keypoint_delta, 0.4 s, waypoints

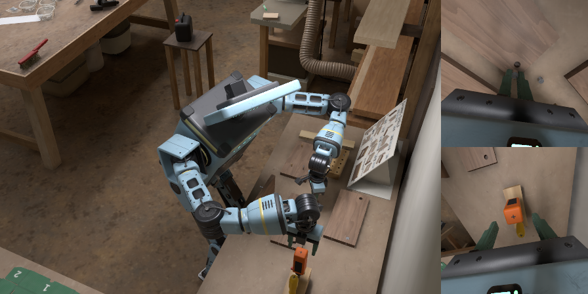R 215 1274 859, 0 100 0, 90 0 -43, 72. L 337 1480 1254, 0 100 -1, -6 1 100, 13. Base. Camera 2312, -3 68 73, 100 5 0

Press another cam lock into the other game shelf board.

R500500500500500500500500500 L485516502503501488501501513 B500500500
